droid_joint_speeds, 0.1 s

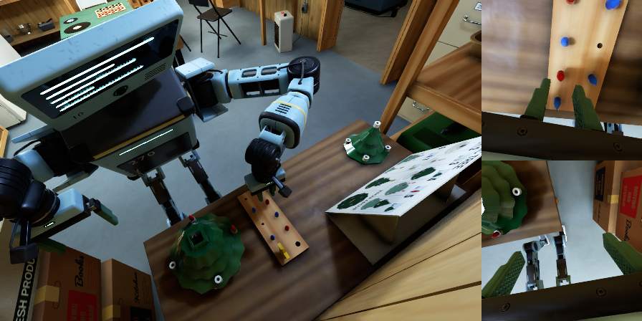R joints 155 48 -91 120 -58 99 -106, 383 -199 276, 0 0 -100, 0 -100 0, 110. L joints 133 55 -103 121 94 -84 57, 442 247 83, 0 0 -100, -12 -99 0, 32. Torso joints 352. Base. Camera 746 67 727, -58 22 -78, 51 85 -13

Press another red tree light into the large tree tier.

[0.00, 0.00, 0.00, 0.00, 0.00, 0.00, 0.00, 0.00, -0.20, -0.02, -0.07, -0.01, -0.22, 0.15, 0.03, 0.71, 0.000, 0.000, 0.000, 0.00]
